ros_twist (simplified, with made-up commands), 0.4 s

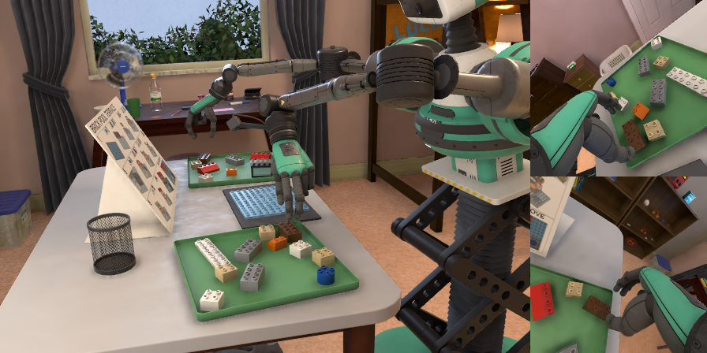R 576 -641 101, -1 0 -100, 92 -40 -1, 42, tips 15 19 124, 24 75 125, 6 75 125, -10 40 66, -21 40 60. L 517 37 80, 1 1 -100, -3 -100 -1, 71, tips 15 -4 124, 23 -90 126, 6 -90 125, -10 -40 66, -22 -39 60. Base. Camera 830 966 459, -26 -92 -30, -96 29 -4

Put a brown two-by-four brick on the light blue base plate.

right_twist: {linear: {x: 0.000, y: -0.003, z: -0.076}, angular: {x: -0.02, y: 0.00, z: 0.00}}
right_gripper: {position: 0.044}
right_thumb: {thumb_x: 0.000, thumb_y: 0.000, thumb_z: 0.000}
right_index: {index_x: 0.000, index_y: 0.000, index_z: 0.000}
right_middle: {middle_x: 0.000, middle_y: 0.000, middle_z: 0.000}
right_ring: {ring_x: 0.000, ring_y: 0.000, ring_z: 0.000}
right_little: {little_x: -0.001, little_y: -0.003, little_z: 0.000}
left_twist: {linear: {x: -0.005, y: -0.002, z: -0.039}, angular: {x: 0.00, y: -0.01, z: 0.07}}
left_gripper: {position: 0.071}
left_thumb: {thumb_x: 0.000, thumb_y: 0.000, thumb_z: 0.000}
left_index: {index_x: 0.000, index_y: 0.000, index_z: 0.000}
left_middle: {middle_x: 0.000, middle_y: 0.000, middle_z: 0.000}
left_ring: {ring_x: 0.000, ring_y: 0.000, ring_z: 0.000}
left_little: {little_x: 0.000, little_y: 0.000, little_z: 0.000}
cmd_vel: {linear: {x: 0.000, y: 0.000}, angular: {z: 0.000}}
